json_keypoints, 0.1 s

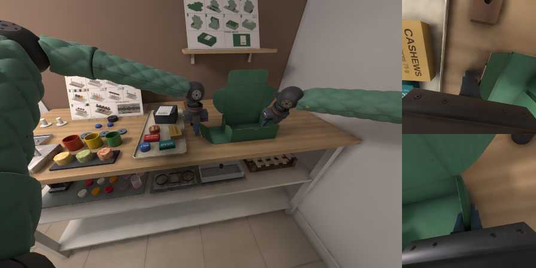R 839 -196 870, 47 17 -87, 34 -94 1, 8. L 696 154 856, 1 -2 -100, 35 -94 2, 0. Base. Camera 149 17 1238, 81 17 -57, 20 -98 0
{"right": {"points": [782.4, -215.9, 973.9, 833.8, -182.6, 869.8, 843.6, -209.2, 870.0]}, "left": {"points": [695.6, 155.6, 976.4, 699.8, 144.3, 856.6, 692.8, 163.1, 856.3]}, "base": [0.0, 0.0, 0.000]}

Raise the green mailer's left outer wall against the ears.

{"right": {"points": [782.0, -216.3, 974.4, 834.1, -184.5, 870.4, 842.5, -207.3, 870.4]}, "left": {"points": [693.7, 159.9, 979.9, 704.7, 130.8, 863.5, 697.8, 149.4, 860.0]}, "base": [0.0, 0.0, 0.001]}
